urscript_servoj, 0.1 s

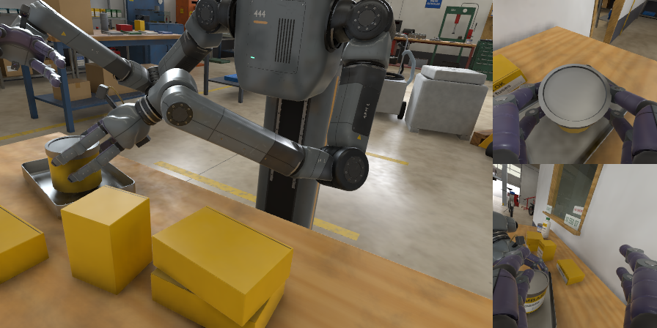R joints -2 41 28 114 114 -69 20, 633 -338 264, 56 83 -7, 79 -51 33, 151, tips 22 -87 176, 22 87 176, -22 87 176, -22 -87 176. L joints 20 8 -35 105 -149 63 -103, 601 -203 72, 49 -65 -58, -80 -60 0, 89, tips 22 54 175, 22 -55 176, -22 -54 176, -22 54 176. Torso joints 526. Camera 989 443 384, -79 -46 -41, -53 85 7
servoj([-0.0303, 0.7103, 0.4934, 1.9813, 1.9955, -1.1959, 0.3463]) # right
rq_move(0) # right
set_thumb([0.022, -0.087, 0.176]) # right
set_index([0.022, 0.087, 0.176]) # right
set_middle([-0.022, 0.087, 0.176]) # right
set_ring([-0.022, -0.087, 0.176]) # right
servoj([0.3449, 0.1364, -0.6085, 1.8403, -2.6027, 1.1014, -1.7893]) # left
rq_move(104) # left
set_thumb([0.022, 0.054, 0.175]) # left
set_index([0.022, -0.055, 0.176]) # left
set_middle([-0.022, -0.054, 0.176]) # left
set_ring([-0.022, 0.054, 0.176]) # left
set_torso([0.526])

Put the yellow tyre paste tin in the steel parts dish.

servoj([-0.0310, 0.7099, 0.4944, 1.9822, 1.9959, -1.1961, 0.3459]) # right
servoj([0.3356, 0.1412, -0.6109, 1.8347, -2.6019, 1.0841, -1.7956]) # left
rq_move(130) # left
set_thumb([0.022, 0.020, 0.169]) # left
set_index([0.022, -0.006, 0.164]) # left
set_middle([-0.022, -0.003, 0.163]) # left
set_ring([-0.022, 0.005, 0.164]) # left
